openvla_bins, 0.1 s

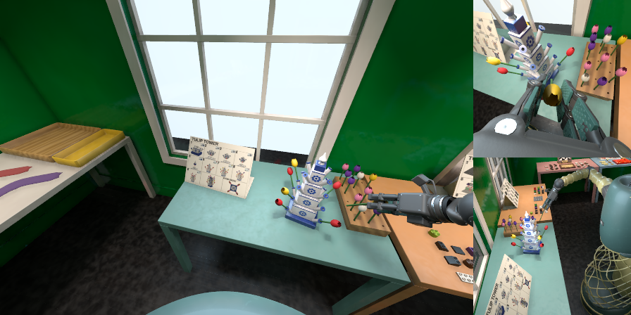R 474 154 552, -16 19 97, 94 34 9, 28. Base. Camera 793, 0 -79 -61

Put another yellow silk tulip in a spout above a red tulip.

115 132 133 128 128 128 56 128 128 128
